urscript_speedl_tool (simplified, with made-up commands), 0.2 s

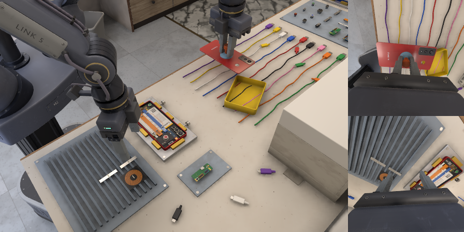R -129 526 394, 10 99 -6, 17 4 98, 75. L 134 493 693, 0 100 0, 64 0 -77, 18. Camera 1372, -3 75 67, 100 5 0

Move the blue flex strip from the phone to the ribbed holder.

right: speedl(in_tool([-0.098, 0.217, 0.003, -0.20, 0.21, -2.00]), a=5)
right: rq_move(82)
left: speedl(in_tool([0.000, 0.000, 0.000, 0.00, 0.00, 0.00]), a=5)
left: rq_move(254)
